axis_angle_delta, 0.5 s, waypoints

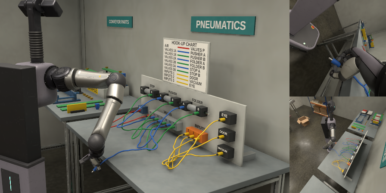R -4 -405 811, 25 -15 -96, 51 86 0, 7, tips 14 24 91, 15 51 92, 5 36 62, -9 34 55. Base. Camera -1126 -1299 1488, 84 49 -23, 50 -87 1

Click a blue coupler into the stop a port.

position: 0.0 0.0 0.0; gripper: 0.0; thumb: 0.3 1.8 -1.0; index: 0.4 -1.8 -1.1; middle: 0.0 0.0 -0.3; ring: 0.0 0.0 -0.2
base: 0.0 0.0 0.0
